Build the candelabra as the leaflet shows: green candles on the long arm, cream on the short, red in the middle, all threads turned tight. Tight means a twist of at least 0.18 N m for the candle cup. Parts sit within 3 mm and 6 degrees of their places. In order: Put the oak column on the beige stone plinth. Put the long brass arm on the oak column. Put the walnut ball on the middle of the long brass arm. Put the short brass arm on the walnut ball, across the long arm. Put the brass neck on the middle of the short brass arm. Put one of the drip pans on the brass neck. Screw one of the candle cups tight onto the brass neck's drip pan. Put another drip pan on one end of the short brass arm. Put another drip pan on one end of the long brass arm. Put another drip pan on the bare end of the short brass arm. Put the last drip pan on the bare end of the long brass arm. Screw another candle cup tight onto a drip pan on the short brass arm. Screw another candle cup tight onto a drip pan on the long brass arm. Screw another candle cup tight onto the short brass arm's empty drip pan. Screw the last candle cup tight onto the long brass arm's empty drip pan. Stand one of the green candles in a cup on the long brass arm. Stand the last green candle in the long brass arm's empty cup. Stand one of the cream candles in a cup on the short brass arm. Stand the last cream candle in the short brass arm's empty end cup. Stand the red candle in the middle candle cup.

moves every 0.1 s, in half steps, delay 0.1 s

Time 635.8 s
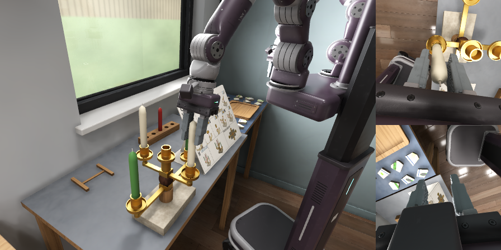C526 R617562545500600500571500430040e651451518 L506569377489599486418499557031e552464416

L502494500
L502478500
L502454500
L502422502
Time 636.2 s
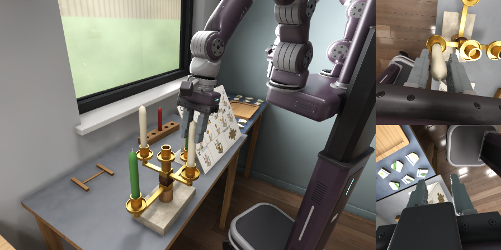C526 R617562545500600500571500430040e651451518 L506566377489598486418499557031e552463417

L501404508500502500506
L493426541500504502500
L480462578498506502500
L470488602498508502500
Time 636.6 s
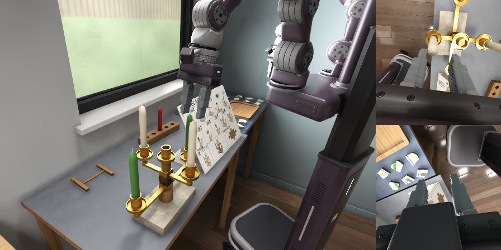C526 R617562545500600500571500429040e651451518 L505551383488598486419498559037e558455423

L468496610498508502500
L470498612500508502500
L470500614500508502500
L470498614499508504500
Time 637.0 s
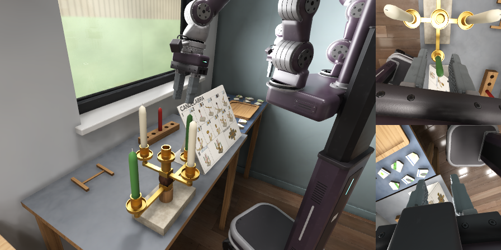C526 R617562545500600500571500430040e651451517 L498550405486598484423499563037e559452433

L470500612499508504500
L470502612499508504500
L470508610500508502500
L471514609500508502500
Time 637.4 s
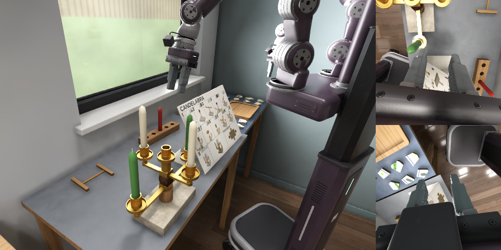C526 R617562545500600500571500430040e651451517 L492550428483597483426499568037e557452443

L471522607499508504500
L471532605499508504500
L474538603499508504500
L474546601499508504500
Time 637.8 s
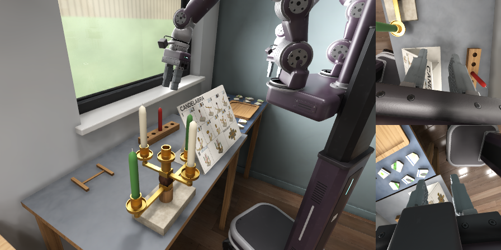C526 R617562545500600500571500430040e651451517 L485556450481597482430499571037e551456452

L474554599499508504500
L475558597499508504500
L475560597499508504500
L475560595499510504500
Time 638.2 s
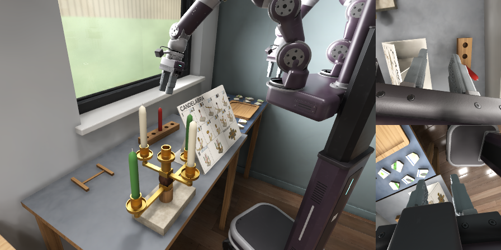C526 R617562545500600500571500430040e651451517 L480567470478596481434500575037e543464463

L475558595499510504500
L475558595499508504500
L475558595499508504500
L477560595499508504500
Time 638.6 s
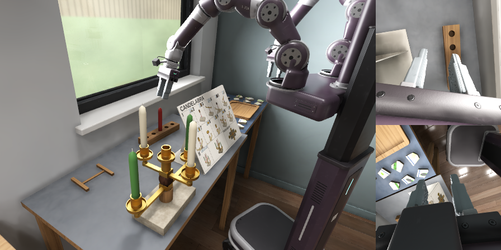C526 R617562545500600500571500430040e651451517 L474580490476595481439500579037e535477476

L478560592499508504500
L483564572499506504500
L489562549499504504500
L496540524
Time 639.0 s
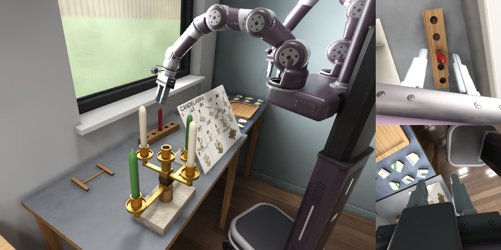C526 R617562545500600500571500430040e651451517 L469593507474594480442501581037e531493487

hold
L502500500
hold
L502502498
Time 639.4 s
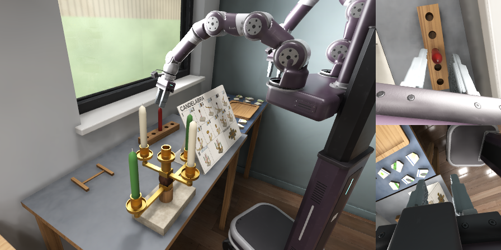C526 R617562545500600500571500430040e651451517 L469597509473594481443500582037e530499489

L502514500
L502530500
L502544498
L502550498
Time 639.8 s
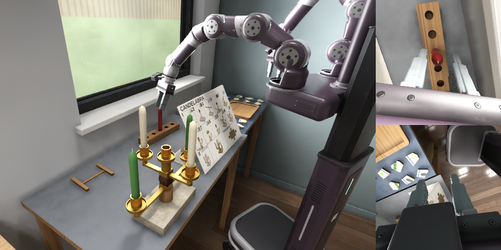C526 R617562545500600500571500430040e651451517 L469601509473594481442500582037e529502490

L502550498
L502546500
L502534498
L502522500
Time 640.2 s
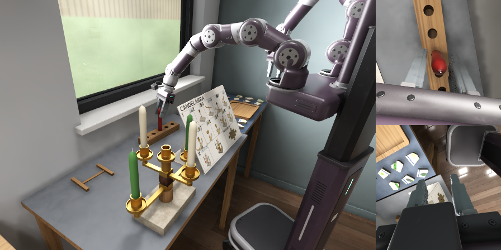C526 R617562545500600500571500430040e651451517 L469612509473594481442500582037e528510491

L502510500
hold
hold
L502496498500502500463
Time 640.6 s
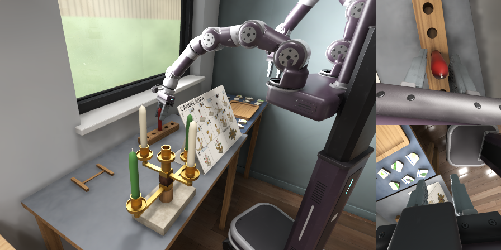C526 R617562545500600500571500430040e651451517 L469614509473594481443500582037e528513491

hold
L502498498500500500500
hold
L502494500
L502480500
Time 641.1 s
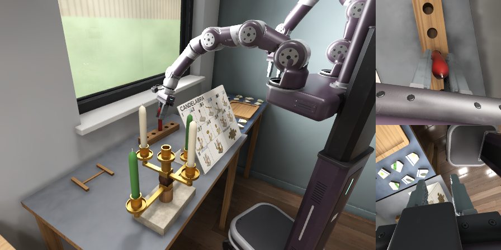C526 R617562545500600500571500430040e651451517 L469614509473594481443500582023e528513491

L502462498
L503434494
L505412485
L511414459500498500500
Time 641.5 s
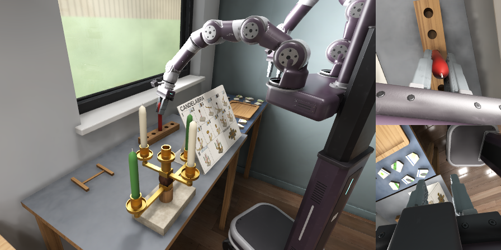C526 R617562545500600500571500430040e651451517 L469604508472594481443499582023e528506490

L516428432500496500500
L518444410498494498500
L519452396498494498500
L522458390
